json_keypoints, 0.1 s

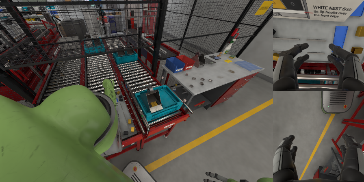R 354 -291 171, 0 0 -100, 0 100 0, 126, tips 18 -74 147, 18 74 147, -18 74 147, -18 -74 147. L 346 603 101, 1 0 -100, 40 92 0, 55, tips 19 35 146, 18 -35 146, -18 -35 146, -18 36 146. Base. Head 43 46. Camera 91 55 844, 51 48 -72, 68 -73 0
{"right": {"points": [354.2, -291.1, 291.2, 354.1, -364.0, 171.1, 354.0, -217.9, 171.2], "thumb": [18.4, -73.8, 146.7], "index": [18.4, 73.6, 146.7], "middle": [-18.4, 73.6, 146.7], "ring": [-18.4, -73.6, 146.7]}, "left": {"points": [345.1, 603.1, 220.6, 360.8, 637.1, 100.7, 330.8, 568.8, 100.6], "thumb": [18.6, 35.2, 146.4], "index": [18.4, -35.3, 146.5], "middle": [-18.4, -35.4, 146.3], "ring": [-18.4, 35.7, 146.2]}, "base": [0.0, 0.0, 0.000], "head": [0.750, 0.799]}

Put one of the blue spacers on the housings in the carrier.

{"right": {"points": [355.3, -288.8, 291.4, 355.0, -362.2, 171.6, 355.0, -216.1, 171.2]}, "left": {"points": [346.3, 605.4, 219.0, 361.9, 639.2, 98.9, 331.8, 570.6, 99.0], "thumb": [18.6, 35.4, 146.4], "index": [18.4, -35.6, 146.5], "middle": [-18.4, -35.6, 146.3], "ring": [-18.4, 35.5, 146.2]}, "base": [20.4, 44.0, 0.000]}
